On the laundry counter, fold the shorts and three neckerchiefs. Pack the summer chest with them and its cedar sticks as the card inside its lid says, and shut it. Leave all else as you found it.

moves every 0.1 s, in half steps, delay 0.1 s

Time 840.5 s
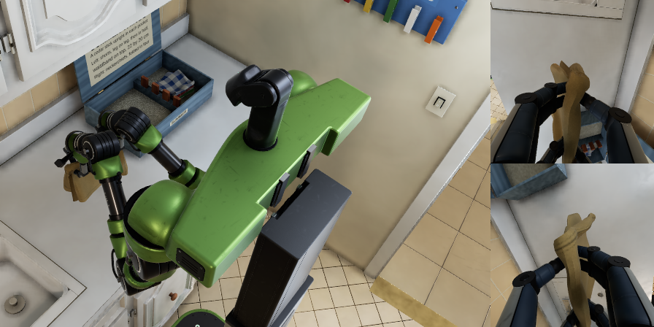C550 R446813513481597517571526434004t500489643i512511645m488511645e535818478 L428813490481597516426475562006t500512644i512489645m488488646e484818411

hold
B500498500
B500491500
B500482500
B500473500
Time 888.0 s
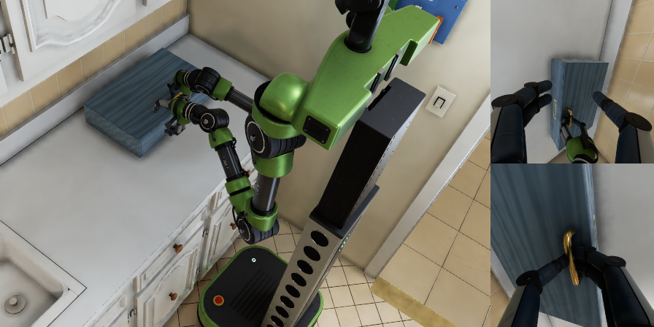C550 R491851612474594521573533440000t500492644i512505644m488505644e600819565 L485821554448579533434438543060t500539646i512462646m488462646e565823459

Rt500512494i500492496
R504500498
Rm500495498
Rt500512494i500493497
Rm500496499
hold
Rt500506497i500497498m500498499
Rt500499500i500500499m500500499
Rt500498500i500502500m500502500
Rt500497500i500503500m500503500
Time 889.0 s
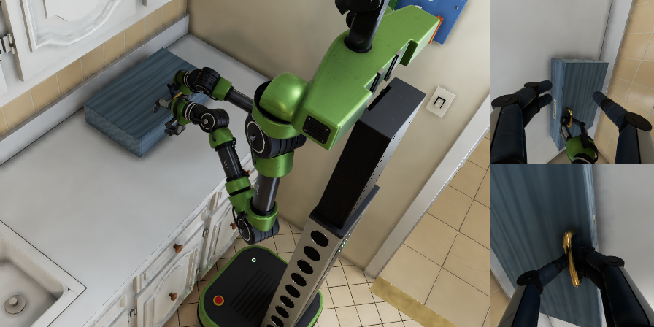C550 R491851612474594521573533440000t500491644i512504643m488504644e600819565 L485821554448579533434438543060t500539646i512462646m488462646e565823459

Rt500497500i500504500m500504500
R501498498
Rm500502500
Rt500500499
Rt500495500i500506501m500507501
R503498497t500494501i500508503m500508502
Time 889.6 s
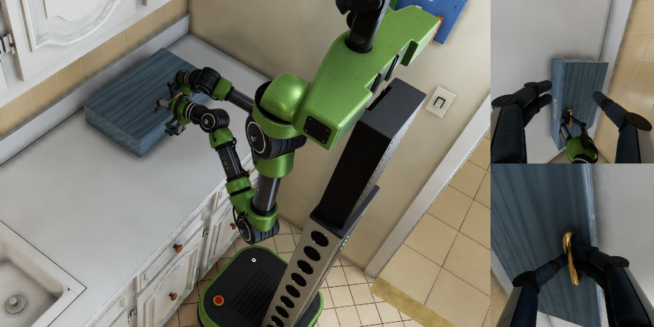C550 R491851612474594521573534440004t500487644i512509644m488508644e600819565 L485821554448579533434438543060t500539646i512462646m488462646e565823459

R504496495502500501500i500508503m500508502
Rt500497501m500505501
Rt500495501i500507501m500507501
R501498498
R504496498t500494500i500506500m500506500
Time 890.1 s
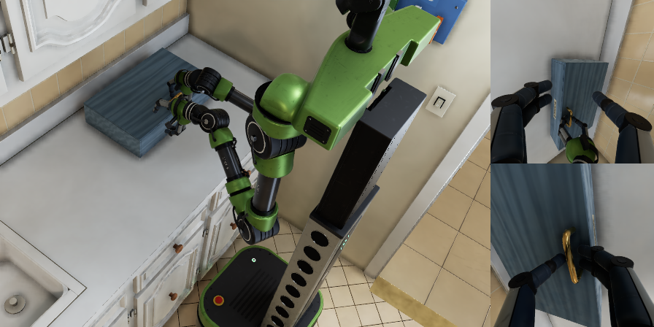C550 R492850612473594522573534440021t500480645i512519647m488519647e600820564 L485821554448579533434438543060t500539646i512462646m488462646e565823459

R504492498i500504500
R507488495t500495500i500505500m500505500
R508482494
R509476492t500496500i500504500m500504500
R508470494
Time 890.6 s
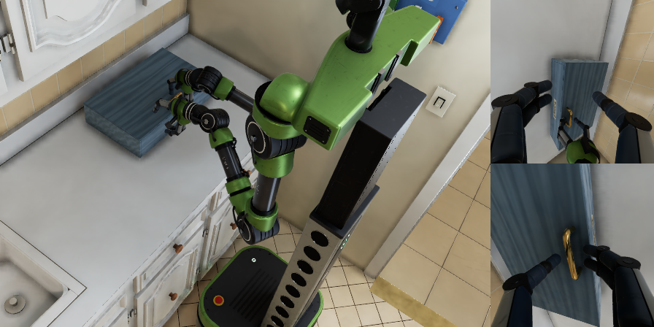C550 R493848611473594522573534440034t500473646i512526647m488525647e601820564 L485821554448579533434438543060t500539646i512462646m488462646e565823459

R511464491t500495500i500505500m500505500
R513454488
R520452486502502501500t500494500i500506500m500507500
R525452487503502503500i500505500m500505500
R530456487505504504500t500493500i500507500m500507500
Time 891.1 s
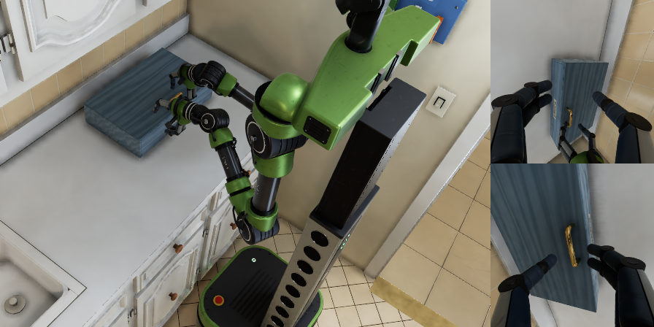C550 R495838609473594522572535440047t500467645i512532647m488532647e602820563 L485821554448579533434438543060t500539646i512462646m488462646e565823459

R535458488505504504500
R542460489503504505500t500493500i500507500m500507500
R546462490503504505500
R552464492506504505500t500493500i500507500m500507500
R558466495506504505500
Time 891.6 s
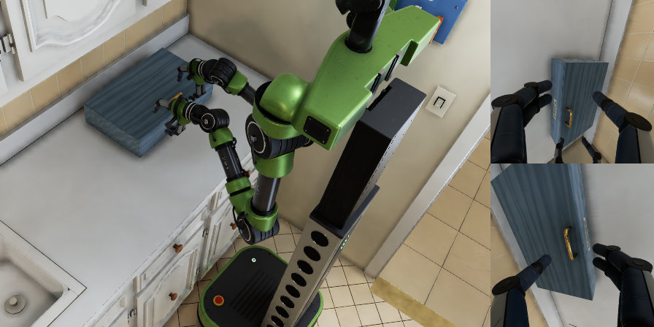C550 R503829607470592526569540439064t500459645i512540647m488540647e609822561 L485821554448579533434438543060t500539646i512462646m488462646e565823459

R561470497506504505500t500493500i500507500m500507500
R565472499505506504500
R572478499505506504500t500493500i500507500m500507500
R577482501505506504500
R574486501505504504500t500495500i500505500m500505500
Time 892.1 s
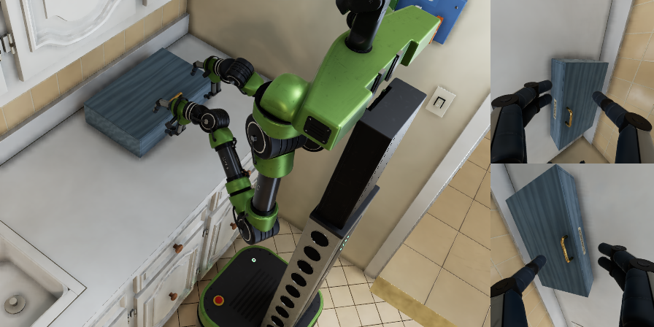C550 R517822606468589531565545439081t500450646i512549647m488549647e621823558 L485821554448579533434438543060t500539646i512462646m488462646e565823459

R562490502505502504500
R544496501503502503500
R524500500
Rm500501500
hold
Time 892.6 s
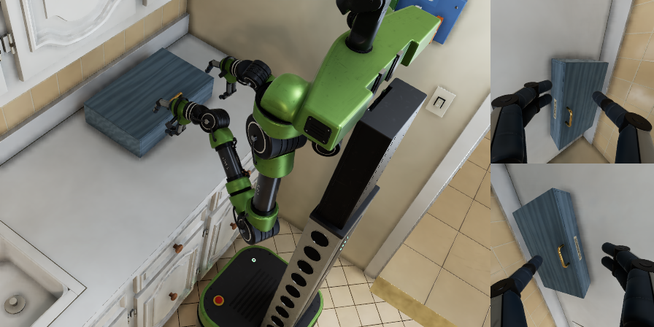C550 R528820607466588534563548438088t500446646i512552647m488552647e629823556 L485821554448579533434438543060t500539646i512462646m488462646e565823459

hold
hold
hold
hold
hold
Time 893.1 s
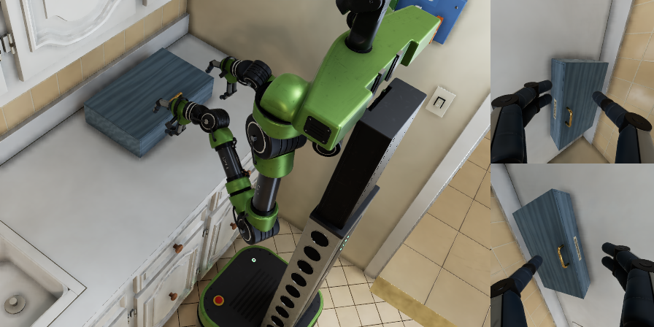C550 R528820607466588534563548438089t500446646i512552647m488553647e629823556 L485821554448579533434438543060t500539646i512462646m488462646e565823459

hold
hold
hold
hold
hold
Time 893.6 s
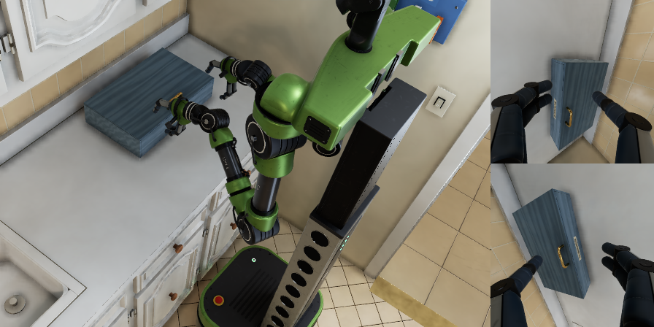C550 R528820607466588534563548438089t500446646i512552647m488553647e629823556 L485821554448579533434438543060t500539646i512462646m488462646e565823459

done
